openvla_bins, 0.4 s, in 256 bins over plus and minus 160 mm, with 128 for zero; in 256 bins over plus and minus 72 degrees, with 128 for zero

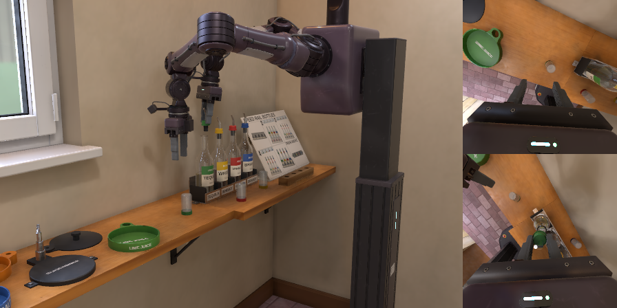R -91 -122 1646, -11 99 13, -48 -17 86, 27. L -165 2 1462, 0 98 20, 31 -19 93, 54. Base. Camera 496, 0 -98 -19

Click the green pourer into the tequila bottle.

123 134 127 128 128 128 0 128 128 128 128 128 128 124 128 128 128
